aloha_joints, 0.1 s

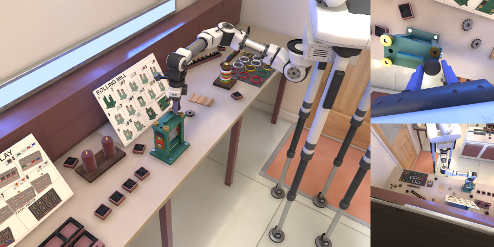R joints 17 104 -88 88 -77 93 66, 732 264 224, 2 0 -100, 10 -100 0, 43. Torso joints 632. Base. Camera 440 1343 1110, 17 -73 -66, -97 -23 0
[0.290, 1.817, -1.532, 1.534, -1.341, 1.615, 1.154, 0.39, 0.632, 0.000, 0.000, 0.000]

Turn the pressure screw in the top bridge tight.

[0.291, 1.792, -1.505, 1.538, -1.370, 1.637, 0.629, 0.39, 0.632, 0.000, 0.000, 0.000]
